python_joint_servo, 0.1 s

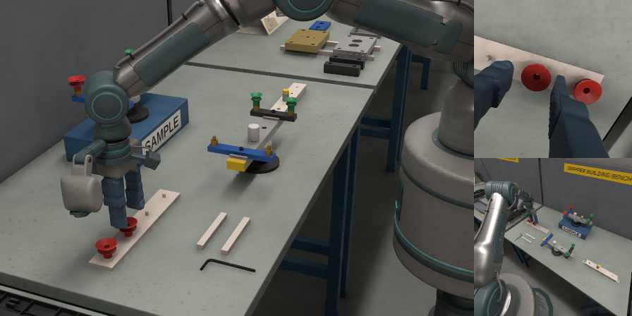R joints -32 61 62 0 56 32, 638 375 58, 0 0 -100, 1 100 0, 49. Torso joints 244. Base. Camera 52 1275 744, 32 -82 -47, -93 -35 -1
arm.servo_j([-0.552, 1.066, 1.086, 0.004, 0.981, 0.561])
arm.gripper.move(0.049)
torso.move(0.244)
base.move(0.000, 0.000, 0.000)

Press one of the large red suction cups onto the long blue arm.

arm.servo_j([-0.551, 1.065, 1.088, 0.004, 0.981, 0.561])
